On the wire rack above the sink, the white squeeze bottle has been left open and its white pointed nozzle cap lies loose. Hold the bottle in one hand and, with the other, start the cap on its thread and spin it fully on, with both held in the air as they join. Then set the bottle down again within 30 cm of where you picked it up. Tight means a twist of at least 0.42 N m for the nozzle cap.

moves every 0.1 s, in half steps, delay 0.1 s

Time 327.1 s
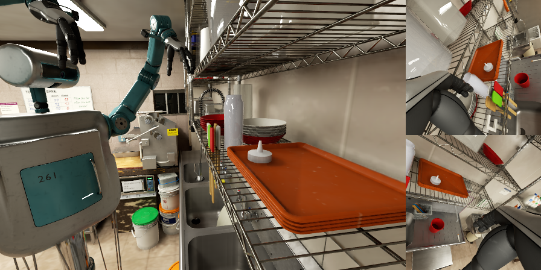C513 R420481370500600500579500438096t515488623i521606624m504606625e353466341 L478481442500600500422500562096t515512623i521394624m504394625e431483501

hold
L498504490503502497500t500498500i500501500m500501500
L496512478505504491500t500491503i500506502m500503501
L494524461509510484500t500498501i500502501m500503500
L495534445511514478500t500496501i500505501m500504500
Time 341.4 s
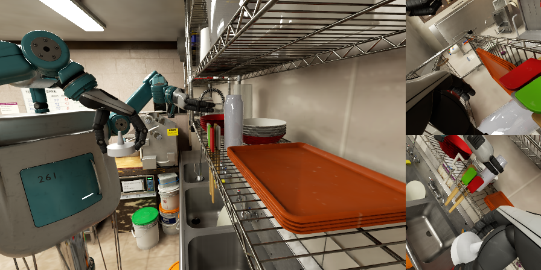C513 R451531357500600500591500542055t515510624i521580625m504580625e373504307 L508514409598518500500500600083t515503625i521405626m504404625e439488501

R500500500 L526502504
Rt500522497m501491498
L499500502500500500500
L497500500
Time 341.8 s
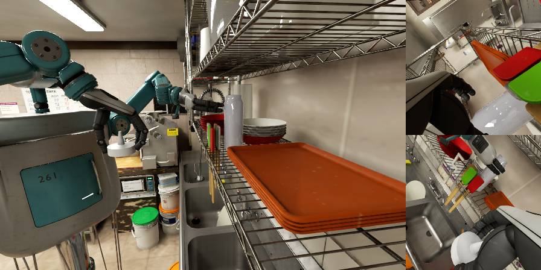C513 R451531357500600500591500542055t515510624i521580625m504581625e373504307 L512514410598517504496500600083t515503625i521405626m504404625e441487498

L503500500
L520504501
L540508503
L558510503
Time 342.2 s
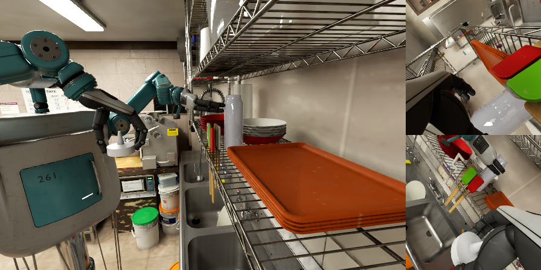C513 R451531357500600500591500542055t515510624i521580625m504581625e373504307 L515515410598517505495500600083t515503625i521405626m504404625e442488498

L568512504t500498500i500502500m500503500
L568512504t500496500i500504500m500505500
L561512503
L546508503t500496500i500504500m500505500
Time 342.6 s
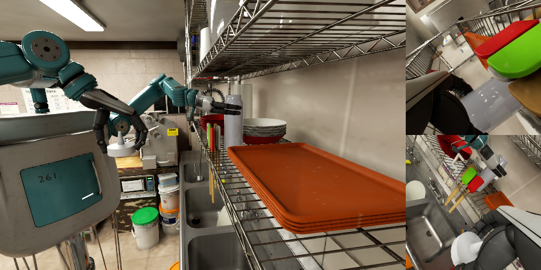C513 R451531357500600500591500542055t515510624i521580625m504581625e373504307 L529517411598518505495500600077t515500625i521407626m504407625e448491496

L530506502t500496500i500504500m500505500
L514502502i500504500m500505500
Lt500497500i500504500m500505500
Lt500497500i500504500m500505500
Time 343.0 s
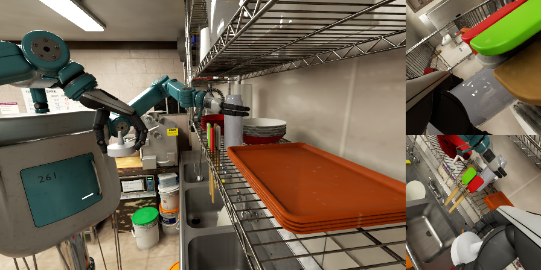C513 R451531357500600500591500542055t515510624i521580625m504581625e373504307 L534518411598518504495500600068t515496625i521412626m504413625e451493495

Lt500497500i500504500m500505500
Lt500496500i500504500m500505500
Li500504500m500505500
Lt500496500i500505500m500505500
